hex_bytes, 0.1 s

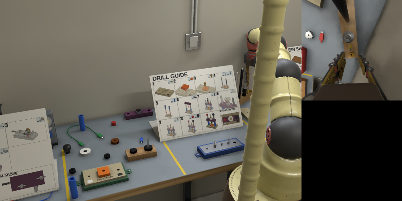R 556 687 1575, 7 100 5, -62 1 78, 42. Base. Camera 765, -1 44 90, 100 3 0

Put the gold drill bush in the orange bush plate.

8097FA854800800800BDF800800800
